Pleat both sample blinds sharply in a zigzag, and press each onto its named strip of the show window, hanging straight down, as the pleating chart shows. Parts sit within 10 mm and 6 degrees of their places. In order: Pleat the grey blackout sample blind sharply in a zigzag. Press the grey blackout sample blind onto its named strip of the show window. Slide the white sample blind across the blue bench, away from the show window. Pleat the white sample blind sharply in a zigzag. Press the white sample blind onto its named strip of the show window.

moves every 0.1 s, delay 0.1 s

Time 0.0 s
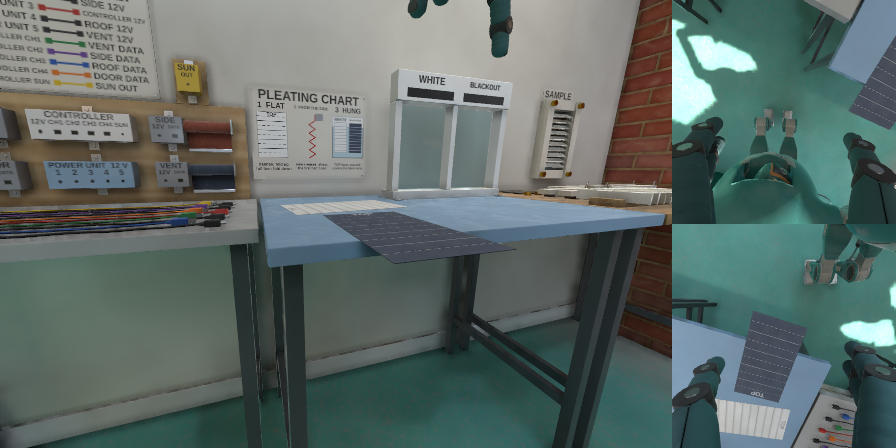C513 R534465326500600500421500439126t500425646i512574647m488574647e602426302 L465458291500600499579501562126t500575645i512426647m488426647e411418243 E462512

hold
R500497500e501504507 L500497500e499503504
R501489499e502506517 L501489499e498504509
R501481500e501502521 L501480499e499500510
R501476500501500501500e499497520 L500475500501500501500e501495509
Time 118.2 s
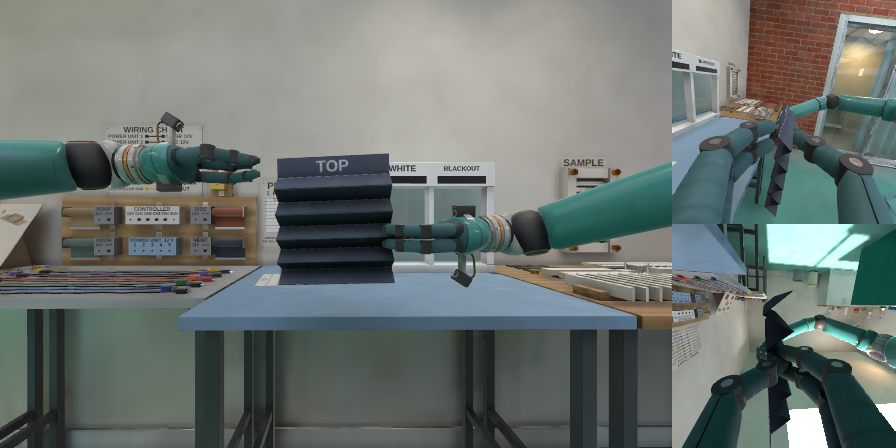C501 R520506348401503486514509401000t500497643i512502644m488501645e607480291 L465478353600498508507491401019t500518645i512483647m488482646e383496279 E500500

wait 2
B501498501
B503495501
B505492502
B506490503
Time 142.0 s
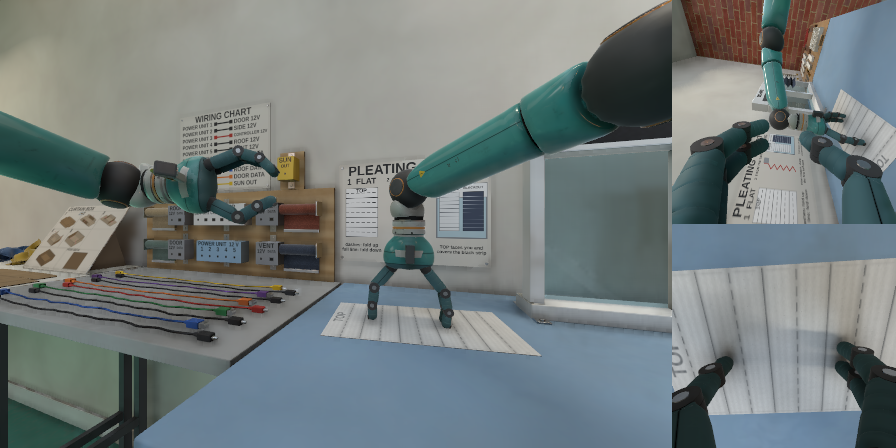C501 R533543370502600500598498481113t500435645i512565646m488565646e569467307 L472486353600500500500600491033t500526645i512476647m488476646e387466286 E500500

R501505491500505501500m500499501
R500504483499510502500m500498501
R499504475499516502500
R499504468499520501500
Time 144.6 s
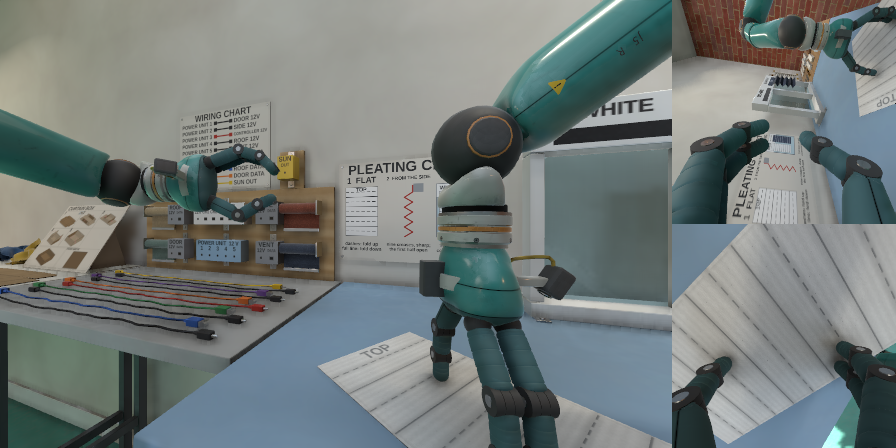C501 R531543309500600499501499400114t500433645i512565647m488564647e590440294 L472485353600500500500600491033t500526645i512476647m488476646e387466286 E500500

R501499500490501500500t500505502i500499500
R502499500488500500500i500499499
R502499498487500501500
R501501491489500500500t500506501
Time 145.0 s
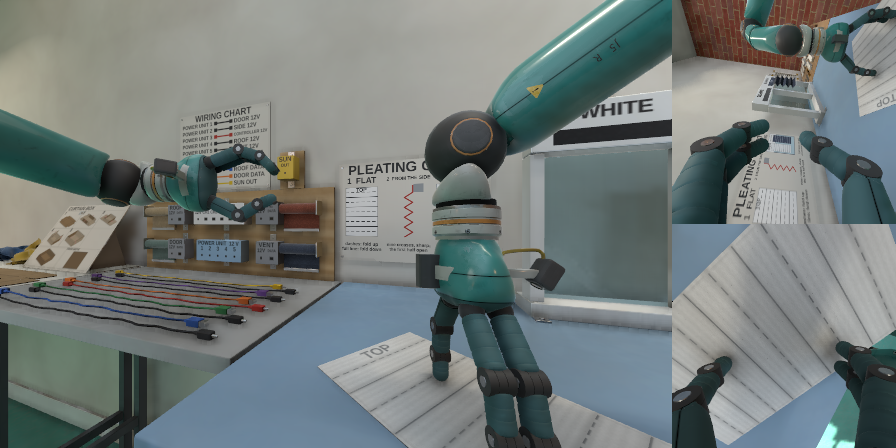C501 R531541309500599488500488401114t500433645i512564647m488564647e591442295 L472485353600500500500600491033t500526645i512476647m488476646e387466286 E500500

R501503484493500500500
R501504476495500500500t500509502
R502504471t500510502
R502505469
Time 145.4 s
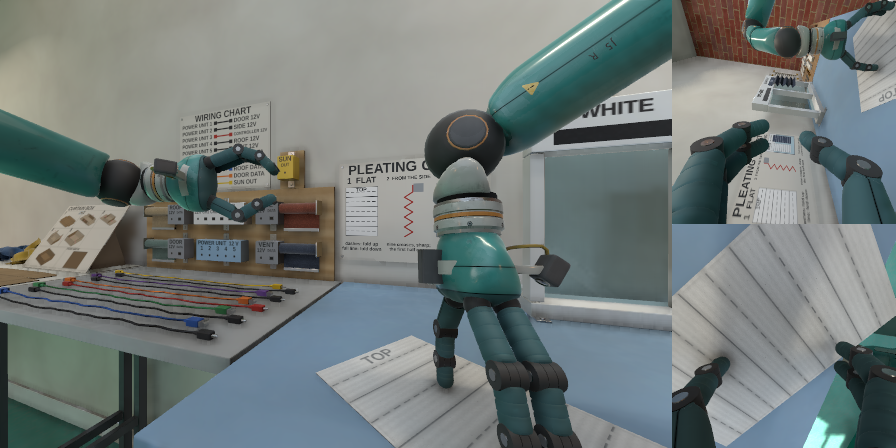C501 R531540303500599483500483401115t500432645i512564646m488564647e592441293 L472485353600500500500600491033t500526645i512476647m488476646e387466286 E500500

R501505470t500510502e499497499
R501505473t500510502
R501505477t500511503
R502505482
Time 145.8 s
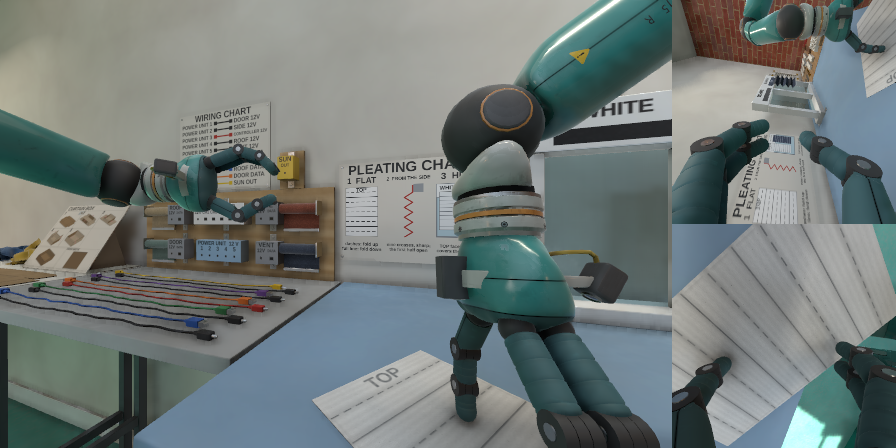C501 R531540292500599483500483401113t500433645i512564646m488564647e592439292 L472485353600500500500600491033t500526645i512476647m488476646e387466286 E500500

R502505488
R502505492t500511502
hold
hold
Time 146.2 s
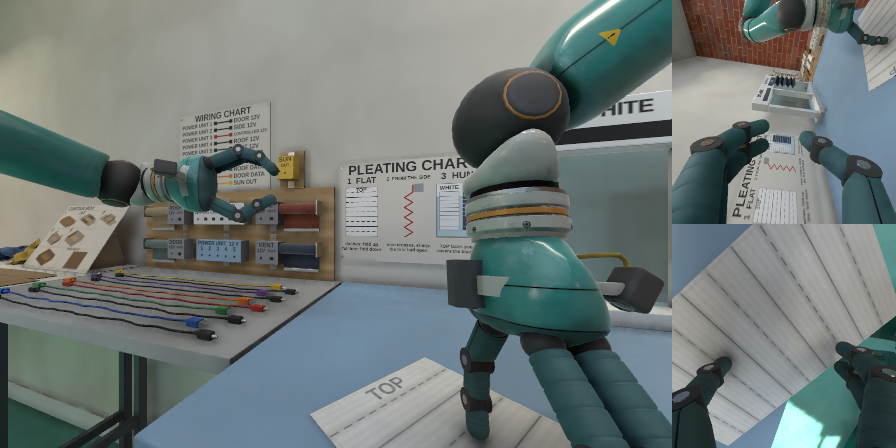C501 R531540289500599483500483401113t500434645i512564646m488564647e592439292 L472486353600500500500600491033t500526645i512476647m488476646e387466286 E500500

Rt500510502
R501504496t500510501i500495500m500496500
R501499496t500514500i500487500m500488500
R501492497t500512500m500488500
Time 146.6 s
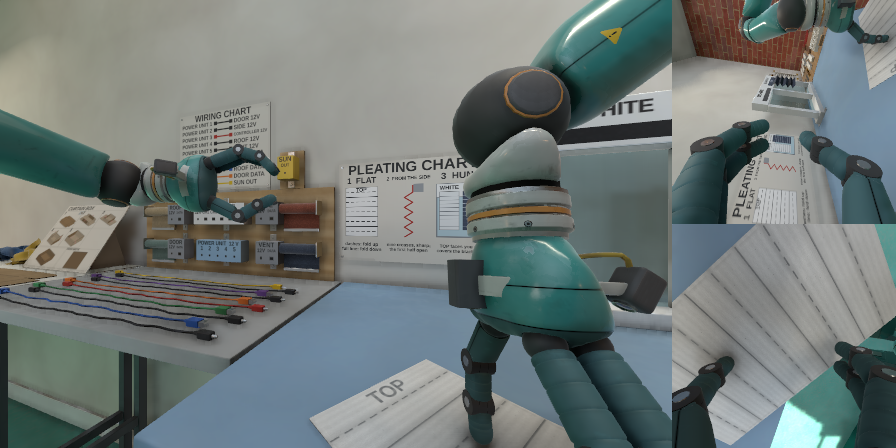C501 R531540288500598482500482402101t500441646i512559646m488560647e592439292 L472486353600500500500600491033t500526645i512476647m488476646e387466286 E500500

R501483499t500507500i500488500m500488500
R501477500t500503500i500487500m500488500
R500477499t500503500i500487500m500488500
R500481500t500505500i500488500m500488500
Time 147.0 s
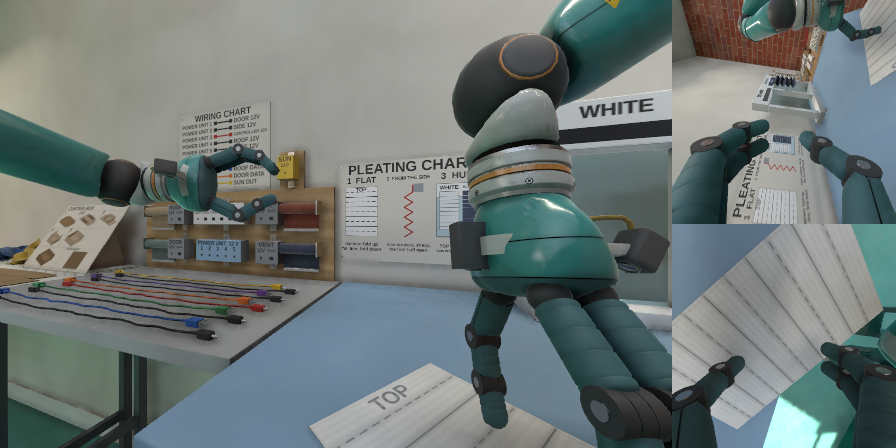C501 R532531288500598480500480402078t500449646i512543646m488545647e595435288 L472485353600500500500600491033t500526645i512476647m488476646e387466286 E500500

R500488500t500508500i500488500m500488500
R500493500t500509500i500488500m500488500
R500496500t500509500i500495500m500490500
Rt500510500i500495500m500495500
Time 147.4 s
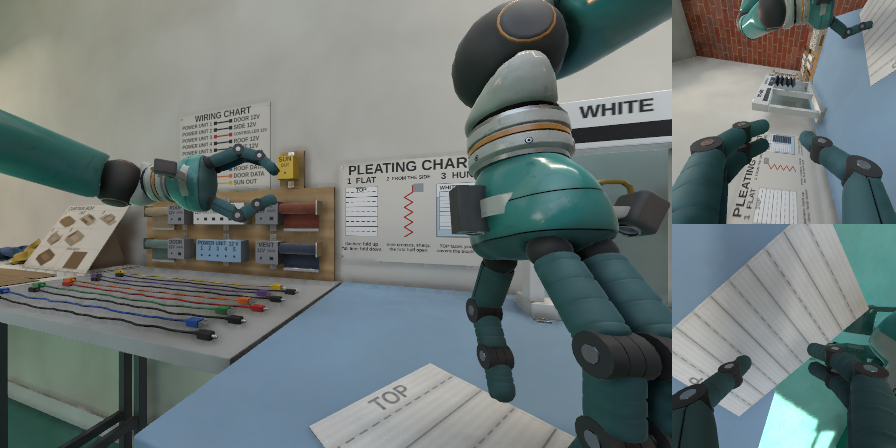C501 R532527288500598480500480402056t500458646i512531647m488532647e596434287 L472485353600500500500600491033t500526645i512476647m488476646e387466286 E500500

Rt500512500i500497500m500496500
R500501500t500501500i500499500m500499500
Rt500508498i500491498m500491498
Rt500504500i500499500m500499500
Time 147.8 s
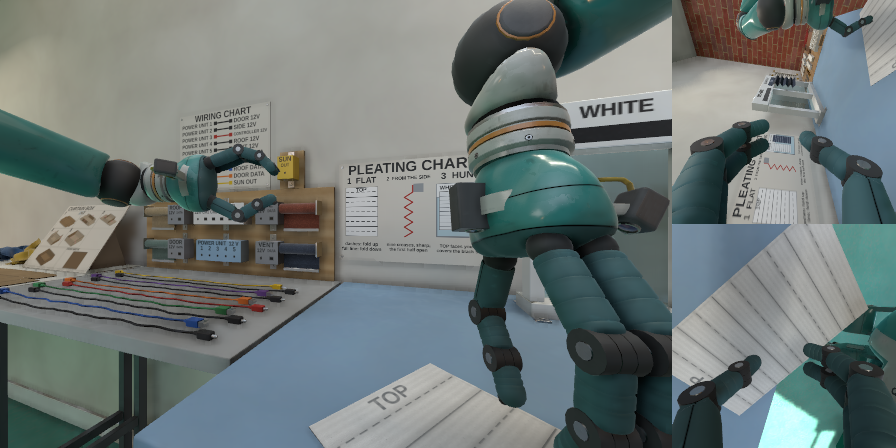C501 R532527288500598480500480402045t500466645i512528646m488528646e596434287 L472485353600500500500600491033t500526645i512476647m488476646e387466286 E500500

Rt500509498i500495499m500494499
Rt500519495i500488497m500488497
Rt500501501i500502501m500503501
Rt500496502m500506501 B496498500
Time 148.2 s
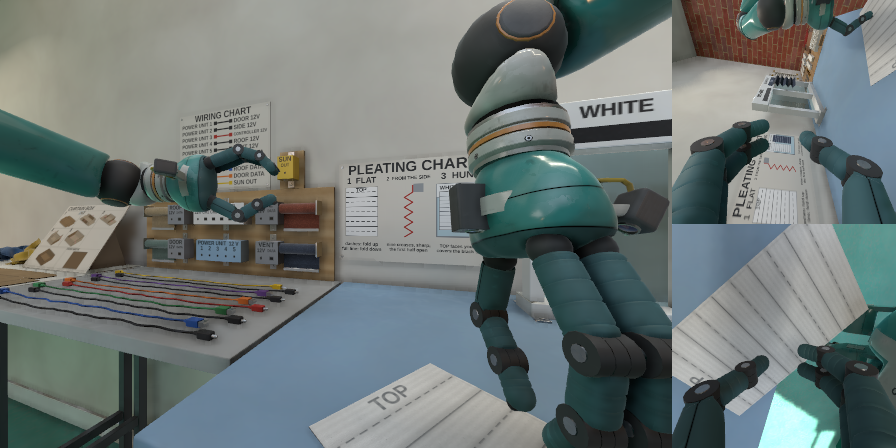C501 R532527288500598480500480402022t500480643i512519645m488519645e596434287 L472485353600500500500600491033t500526645i512476647m488476646e387466286 E500500

B488494501
B479490502
Ri500502500 B470487503
B462483504
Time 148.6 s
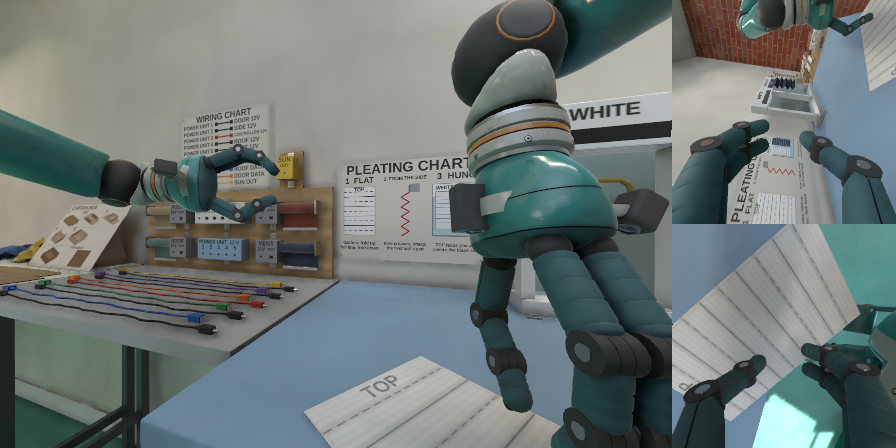C501 R532527288500598479500479402039t500472646i512527647m488528646e596434287 L472486353600500500500600491033t500526645i512476647m488476646e387466286 E500500

B456480504
B450477505
B445475505
B441473505
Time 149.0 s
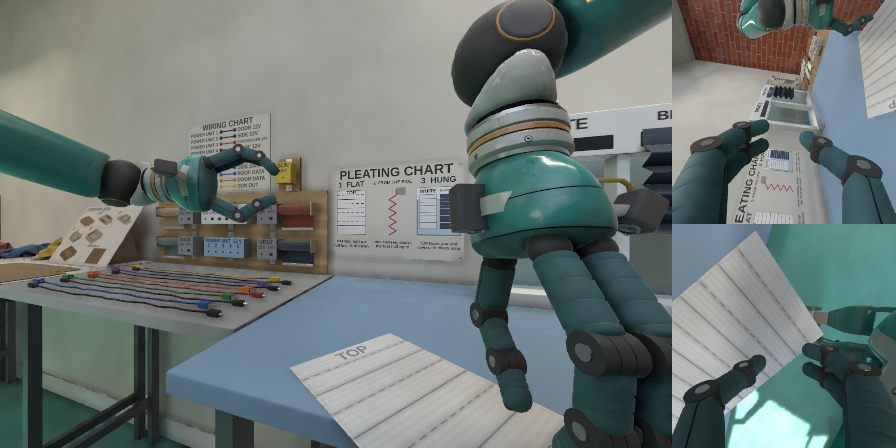C501 R532527288500598479500479402039t500472646i512528647m488528646e596434287 L472486353600500500500600491033t500526645i512476647m488476646e387466286 E500500

B439472506
B437471506
B437471506
B438471506
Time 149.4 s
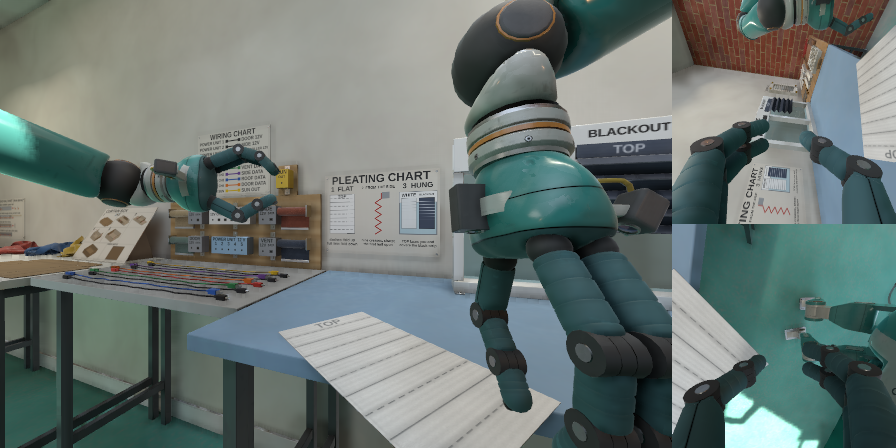C501 R532527288500598480500480402039t500472646i512528647m488528646e596434287 L472486353600500500500600491033t500526645i512476647m488476646e387466286 E500500

B440472506
B443474505
B448477505
B454479504
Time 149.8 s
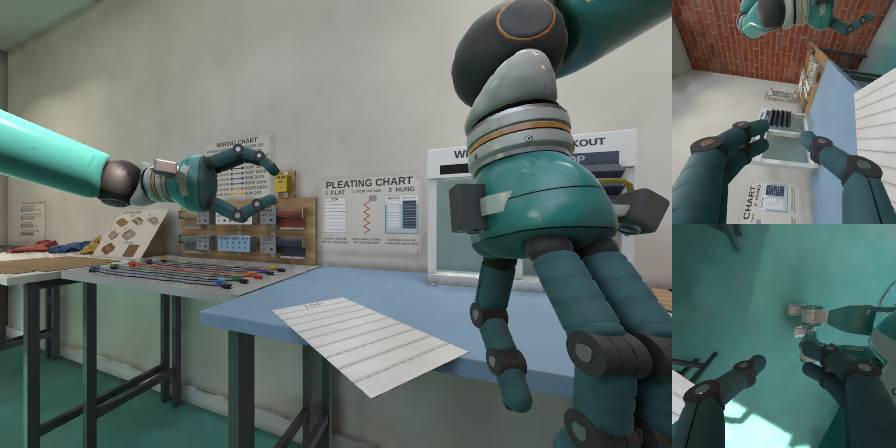C501 R532527288500598480500480402039t500472646i512528647m488528646e596434287 L472485353600500500500600491033t500526645i512476647m488476646e387466286 E500500

B460482504
B467485503
B475489502
B484492502
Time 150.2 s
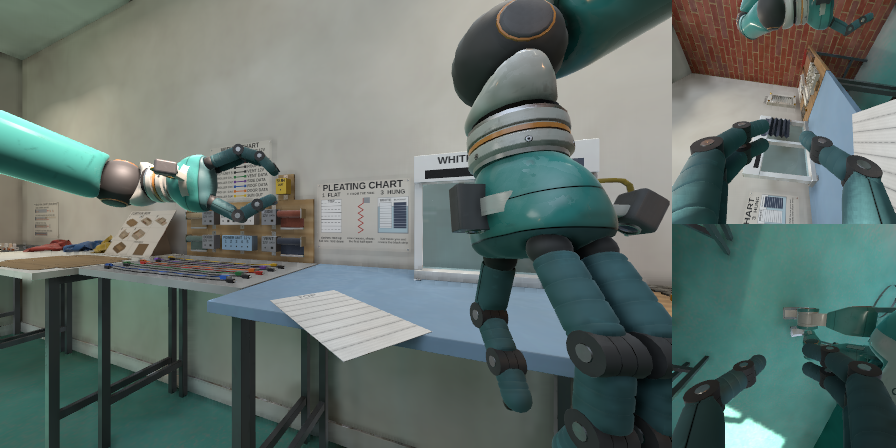C500 R532527288500598480500480402039t500472646i512528647m488528646e596434287 L472485353600501500499600491033t500526645i512476647m488476646e387466286 E500500

B492496501
hold
hold
hold
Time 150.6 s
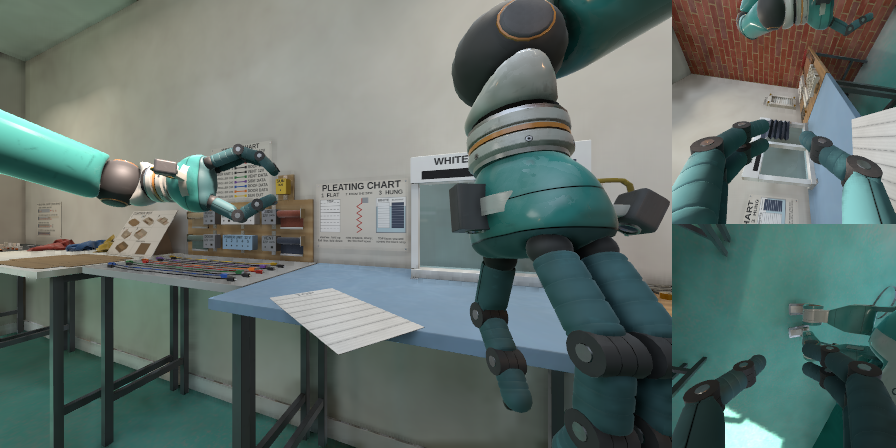C501 R532527288500598480500480402039t500472646i512528647m488528646e596434287 L472486353600500500500600491033t500526645i512476647m488476646e387466286 E500500

hold
hold
hold
hold
R500500506502499500500 L497500500
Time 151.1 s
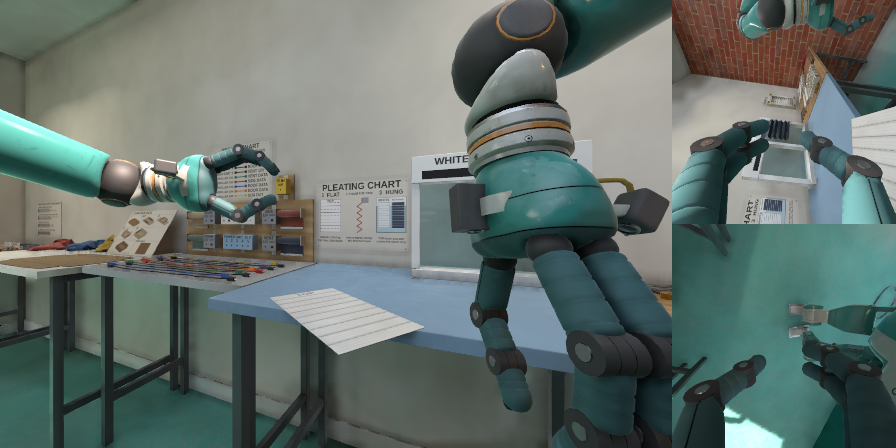C501 R532527288500598480500480402039t500472646i512528647m488528646e596434287 L472486353600500500500600491033t500526645i512476647m488476646e387466286 E500500

R499501513504498501500 L495499501
R498501525508496502500 L494499501
R497502537511494503500 L495500501
R496504547515493504500 L496500501
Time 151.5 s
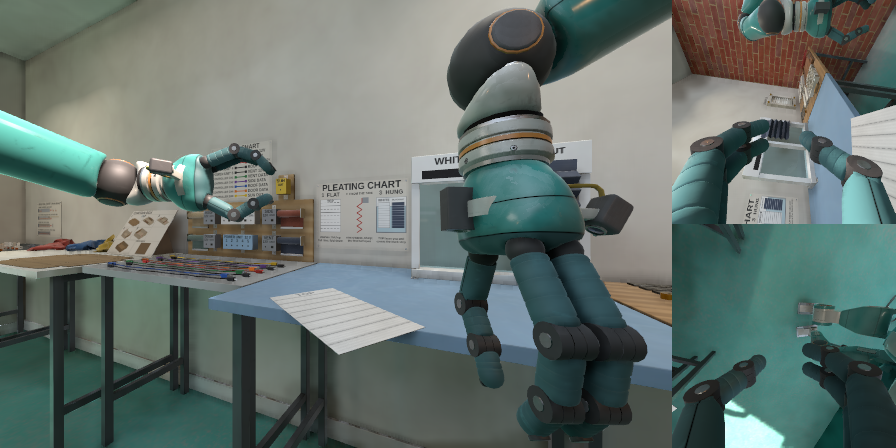C501 R531528299498599490506490401039t500472646i512528647m488528646e596435287 L470485353600500500500600491033t500526645i512476647m488476646e386466286 E500500

R496506552518492505500e500503502
R496508553521490506500e501504502
R496510553524489506500e503508503
R497513550526488506500e507512503
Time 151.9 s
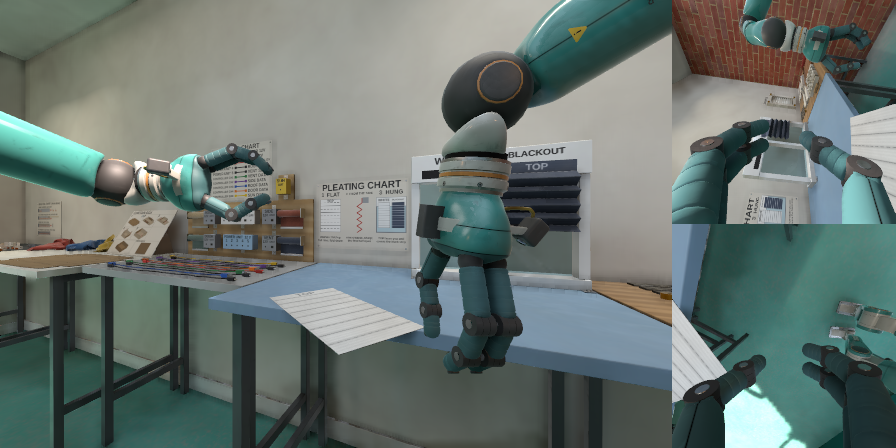C501 R529532322489598519520520404039t500472646i512528647m488528646e596438289 L470485353600500500500600491033t500526645i512476647m488476646e386466285 E500500

R497516546528487507500e509519504
R497518537527487507500e517533504
R497519527526487507500e526549502
R498518519523489506500e529553499
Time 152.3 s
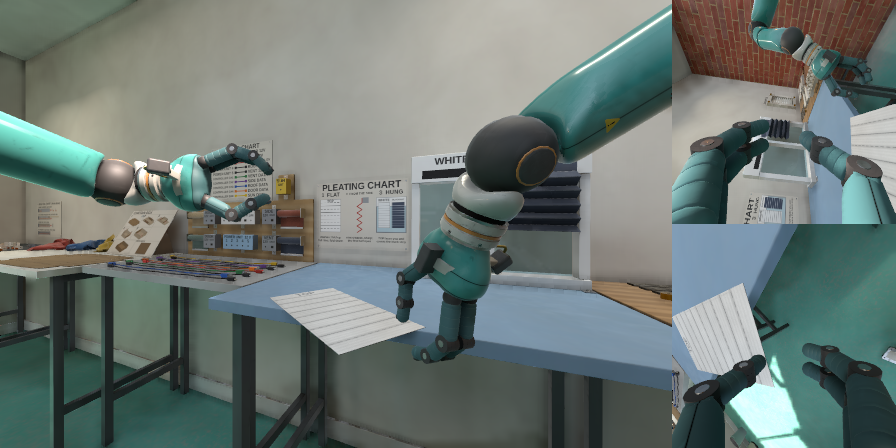C501 R526539339473583549534556425039t500472646i512528647m488528646e603451291 L470485353600501500500600491033t500526645i512476647m488476646e386466285 E500500

R500513511518492505500e521541496 Le500501500
R500510505511495503500
hold
hold
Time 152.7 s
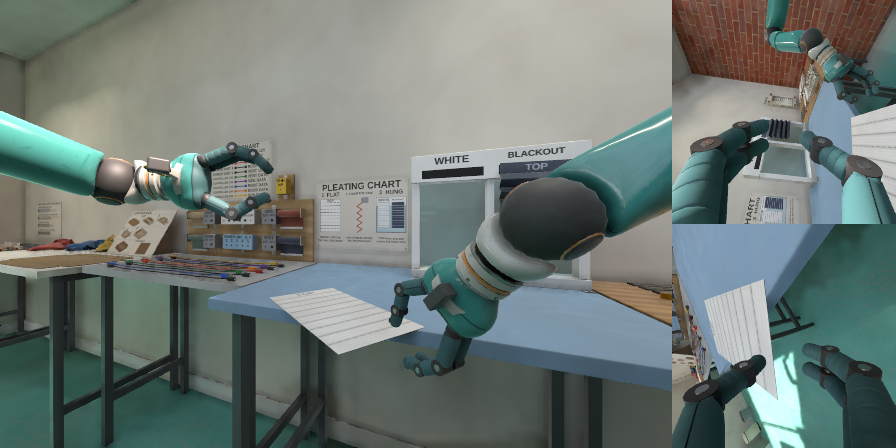C501 R525542342464571560537570439039t500472646i512528647m488528646e608463290 L470485353600500500500600491033t500526645i512476647m488476646e386466285 E500500

R500500500501500501500
hold
R500500500500500500500
hold
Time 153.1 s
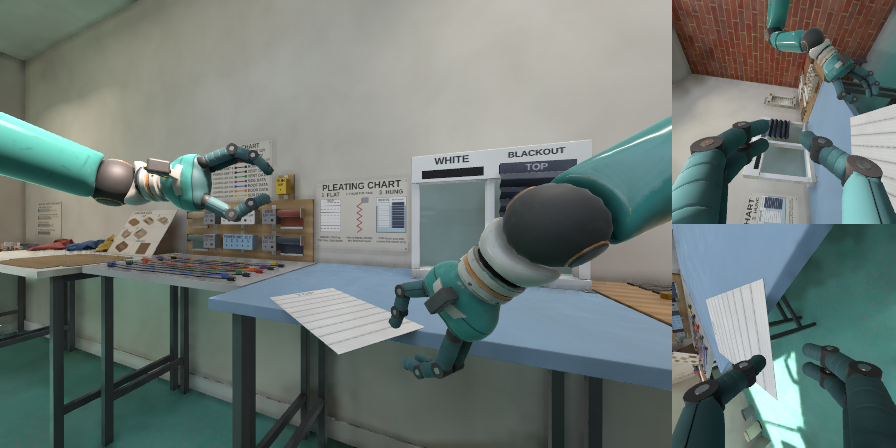C501 R525542342464571561536571439039t500472646i512528647m488528646e609463289 L470485353600500500500600491033t500526645i512476647m488476646e386466285 E500500

R500500500
hold
R499501502t500505500i500495500m500495500
R496504509500498500500
R492506515t500505500i500495500
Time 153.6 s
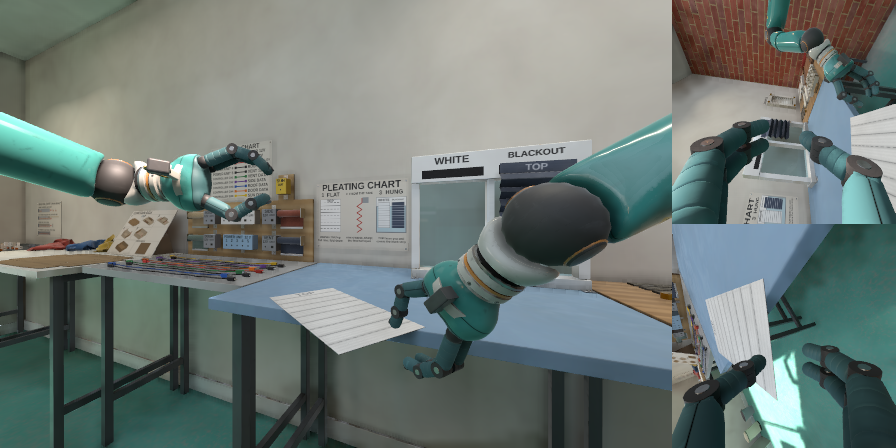C501 R525543343464571560536571439035t500474646i512526647m488526646e608463290 L470485353600500500500600491033t500526645i512476647m488476646e386466285 E500500

R489507518500499500500t500505500i500495500m500495500
R489507517500499500500t500505500i500495500m500495500
R491505514t500505500i500495500
R494503510t500505500i500495500m500495500e491499506
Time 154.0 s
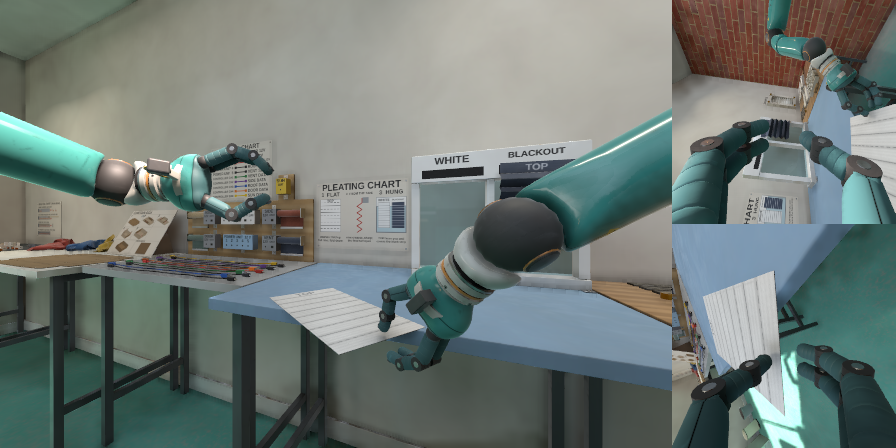C501 R520546350462571560538571440023t500480646i512520647m488520646e603466294 L470485353600500500500600491033t500526645i512476647m488476646e386466285 E500500

R496501506t500505500i500495500m500495500
R497500503t500505500i500495500
R499499502t500505500i500495500m500495500
Rt500505500i500495500m500495500
